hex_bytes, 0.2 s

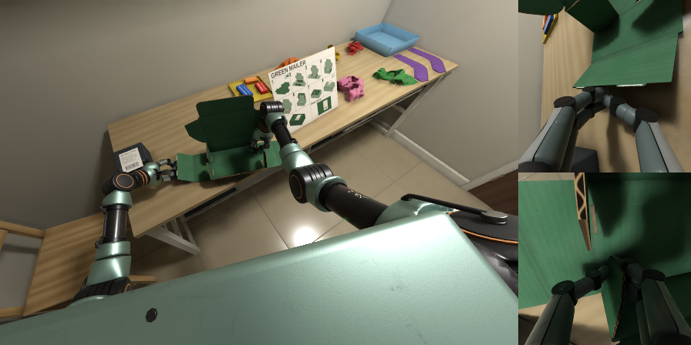R -4 653 536, -21 98 3, -96 -20 -20, 0, tips 0 0 141, 12 16 147, -12 10 147. L -370 636 423, 29 64 71, 17 70 -70, 0, tips 0 3 143, 12 -3 146, -12 -4 146. Base. Camera 671, 0 85 53, 100 0 0

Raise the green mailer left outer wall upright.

7FD8067D2800800800FFF8008008008008008008008008008717927B986B8BF738FFF800800800800800800800800800800804802
